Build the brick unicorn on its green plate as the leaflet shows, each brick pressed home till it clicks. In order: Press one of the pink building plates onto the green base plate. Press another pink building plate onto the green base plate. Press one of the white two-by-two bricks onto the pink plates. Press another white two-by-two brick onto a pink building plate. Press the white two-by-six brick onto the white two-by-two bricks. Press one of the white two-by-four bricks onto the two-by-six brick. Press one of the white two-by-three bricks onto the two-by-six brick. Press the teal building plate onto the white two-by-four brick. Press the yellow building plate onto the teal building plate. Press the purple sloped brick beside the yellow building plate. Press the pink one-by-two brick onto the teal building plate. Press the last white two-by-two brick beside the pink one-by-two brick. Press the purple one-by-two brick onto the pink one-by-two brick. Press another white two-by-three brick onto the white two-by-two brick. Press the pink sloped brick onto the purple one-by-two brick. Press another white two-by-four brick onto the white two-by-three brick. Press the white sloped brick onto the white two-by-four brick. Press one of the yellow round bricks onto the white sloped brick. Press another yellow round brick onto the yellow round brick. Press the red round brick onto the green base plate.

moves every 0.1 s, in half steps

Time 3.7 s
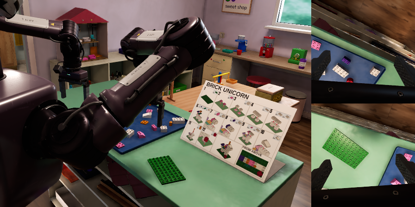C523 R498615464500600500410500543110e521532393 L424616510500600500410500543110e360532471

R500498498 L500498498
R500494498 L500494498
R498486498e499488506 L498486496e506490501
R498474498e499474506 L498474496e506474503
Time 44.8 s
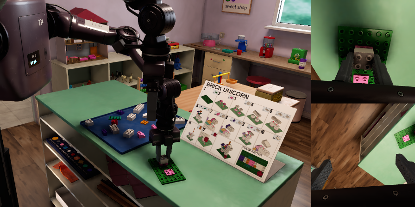C523 R504576404500600500504500600110e449493355 L517661475500600500594500535030e474553523

L500512500500498500500
L498516500
L498522500
L498520500
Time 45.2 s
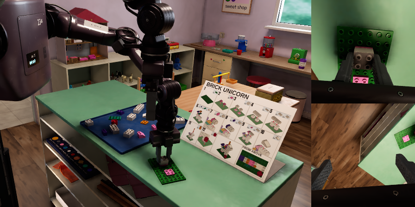C523 R504576404500600500504500600110e449493355 L518662475500600500593500536030e474554521

L498520500500500500500
L498512500
L498504500
L498502500
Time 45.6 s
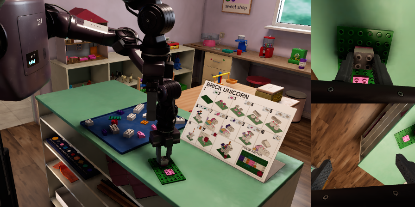C523 R504576404500600500504500600110e449493355 L518662475500600500593500536030e474554521

hold
hold
L496502500500500500510
L496502500500500500508
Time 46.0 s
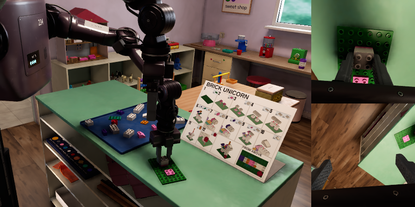C523 R504576404500600500504500600110e449493355 L518662475500600500593500536030e474554521

hold
hold
L496494500
L494470503e503480506
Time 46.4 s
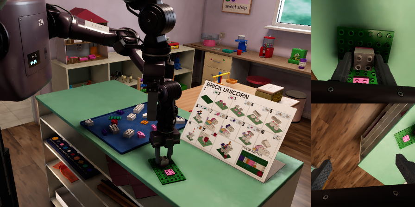C523 R504576404500600500504500600110e449493355 L518662475500600500593500536038e474554522

L489448509e500468520
L464450533500496500500e489470554
L436462556500494500500e474476582
L422476570500494500500e463484589
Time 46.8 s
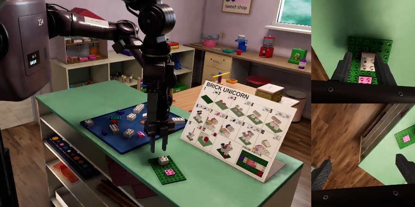C523 R504576404500600500504500600110e449493355 L512654480500600501593500537038e471548534

L418486573498494500500e456490584
L416496571500494500500e451490579
L418498571500494500500
L418500571500492502500
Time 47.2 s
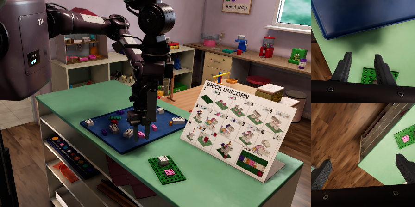C523 R504576405500600500504500600110e449493355 L492651497501600500591499542038e459545553

L418500571500492502500
L418502571500494500500
L418500571500494500500
L418500571500494500500
